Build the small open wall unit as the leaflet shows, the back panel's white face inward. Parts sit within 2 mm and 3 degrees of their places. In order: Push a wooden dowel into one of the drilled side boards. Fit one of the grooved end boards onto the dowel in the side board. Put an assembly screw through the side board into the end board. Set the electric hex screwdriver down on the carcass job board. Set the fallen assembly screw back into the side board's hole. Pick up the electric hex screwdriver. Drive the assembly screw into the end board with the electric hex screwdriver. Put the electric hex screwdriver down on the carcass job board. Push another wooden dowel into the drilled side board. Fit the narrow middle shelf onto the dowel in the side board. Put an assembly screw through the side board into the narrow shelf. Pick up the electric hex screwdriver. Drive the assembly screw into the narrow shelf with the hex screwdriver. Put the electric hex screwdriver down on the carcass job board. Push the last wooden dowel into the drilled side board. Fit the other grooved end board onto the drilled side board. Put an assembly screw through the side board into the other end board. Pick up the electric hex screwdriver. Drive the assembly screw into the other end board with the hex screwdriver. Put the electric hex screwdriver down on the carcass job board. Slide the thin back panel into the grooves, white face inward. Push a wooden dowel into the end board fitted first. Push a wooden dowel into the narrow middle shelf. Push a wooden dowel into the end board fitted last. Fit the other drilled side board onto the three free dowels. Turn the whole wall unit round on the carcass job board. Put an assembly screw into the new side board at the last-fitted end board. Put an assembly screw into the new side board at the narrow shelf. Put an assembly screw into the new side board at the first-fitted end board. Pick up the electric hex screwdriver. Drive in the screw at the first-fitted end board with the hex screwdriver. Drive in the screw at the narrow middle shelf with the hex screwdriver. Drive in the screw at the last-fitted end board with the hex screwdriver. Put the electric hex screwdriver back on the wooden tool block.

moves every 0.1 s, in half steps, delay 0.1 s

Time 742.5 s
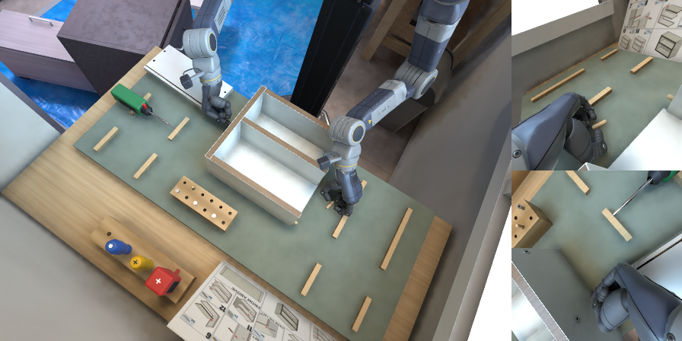C570 R492695358572550452442582499000t521544580i517548624m506543574r490540567l478539560e483662461 L566707301473594478437500578010t518471606i518435607m506457574r490460566l479460560e620667386

hold
Lt500496501i500504501
hold
Lt500496500i501505500
Li501505500
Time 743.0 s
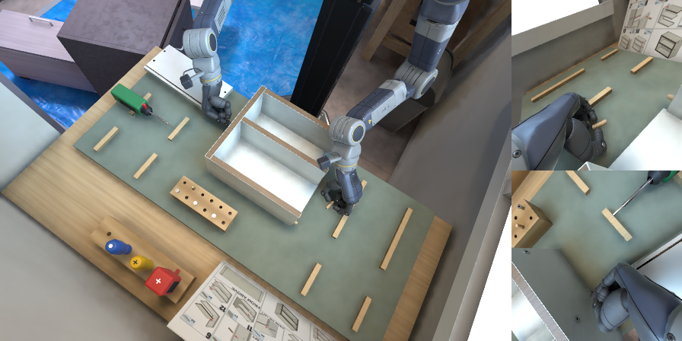C570 R492695358572550452442582499000t521544580i517548624m506543574r490540567l478539560e483662461 L566707301473594478437500578005t518468607i518439608m506457574r490460566l479460560e620667386

Lt499497500i500505500
Li500505500
Lt499497500i500505500
Lt500497500i501505500
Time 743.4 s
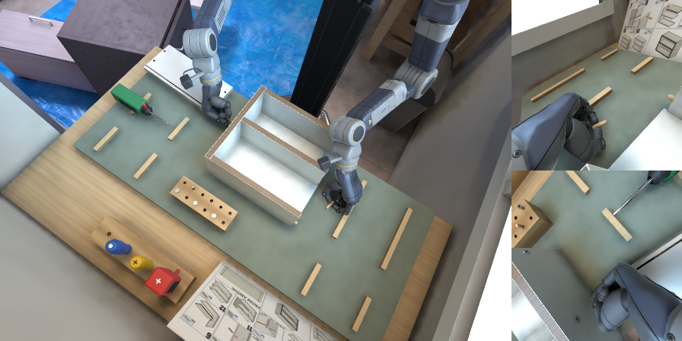C570 R492695358572550452442582499000t521544580i517548624m506543574r490540567l478539560e483662461 L566707300473594478437500578000t518465607i519445608m506457574r490460566l479460560e620667386

Lt500497500i501505500
Lt500500499i500502499
Lt500498498i500503497m500500498r500500498l500500498
Lm500500497r500500497
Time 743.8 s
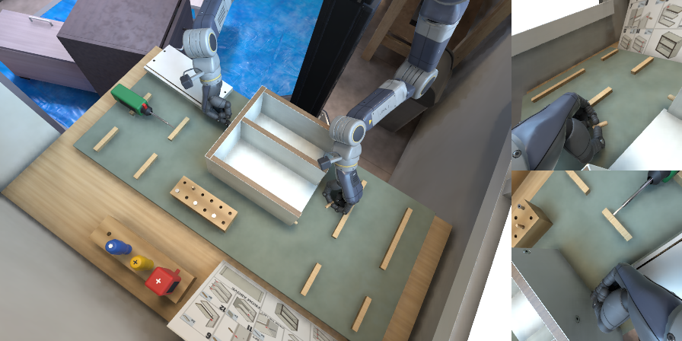C570 R492695358572550452442582499000t521544580i517548624m506543574r490540567l478539560e483662461 L567707300473594478437500578000t518465606i519447608m506457573r490460566l479460559e620667386

Lt500496498i501504498m500500497r500500497l501500497
Lm500500497r500500497
Lm500500497r500500497l501500498
Lt500496499m500500497r500500497l500500498
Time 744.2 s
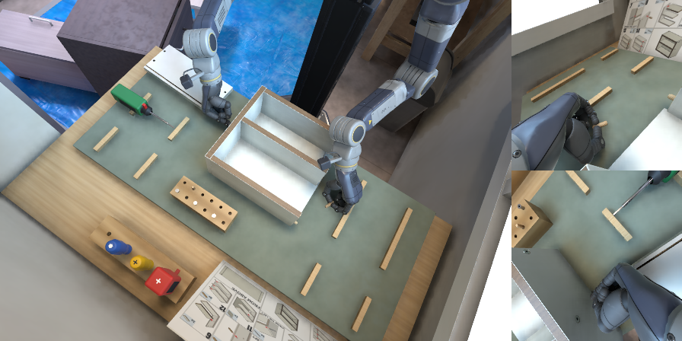C570 R492695358572550452442582499000t521544580i517548624m506543574r490540567l478539560e483662461 L567707300473594478437500578000t518465606i519447608m506457569r490460562l479460556e620667386

hold
Lm500500497r500499497l500500498
hold
L497500501
L497498501m500499499r499499499l500499499
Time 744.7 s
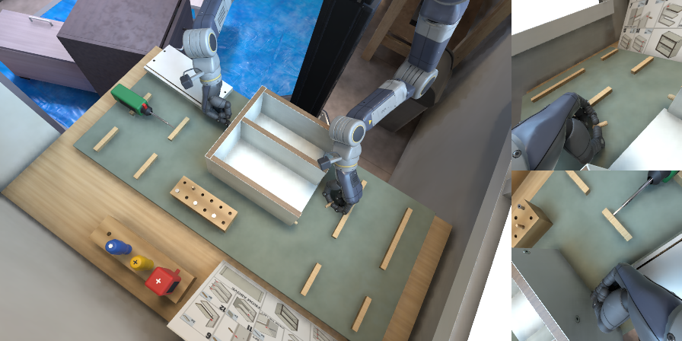C570 R492695358572550452442582499000t521544580i517548624m506543574r490540567l478539560e483662461 L567707301473594478437500578000t518464606i519447608m506457565r491459558l479460554e620667386

L498492504i500503499
L498486504t500498499i500502499m500499501r500499500
L499478502m500500502r500500501l500500501
L499470502m500500502r500500502
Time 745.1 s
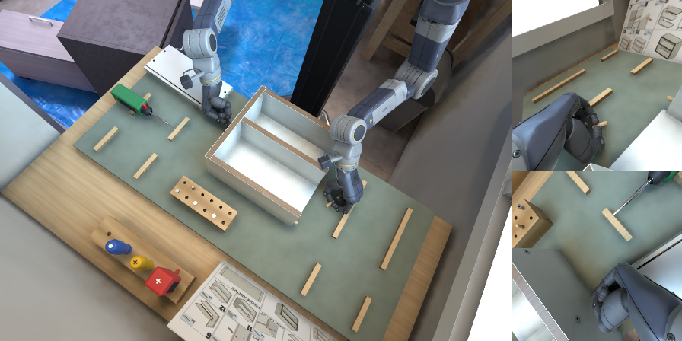C570 R492695358572550452442582499000t521544580i517548624m506543574r490540567l478539560e483662461 L566705301473594478437500578000t517464606i519447608m506456565r490458558l478459553e620667386

L497460501t501498499m500500502
L496454503
L498458504
L499466502
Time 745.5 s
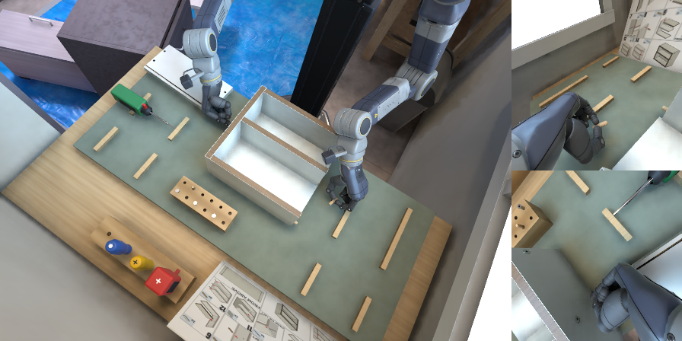C570 R492695358572550452442582499000t521544580i517548624m506543574r490540567l478539560e483662461 L566696301473594478437500578000t518464606i519447608m506456567r490458560l478459554e620667384

L497478501
hold
hold
hold
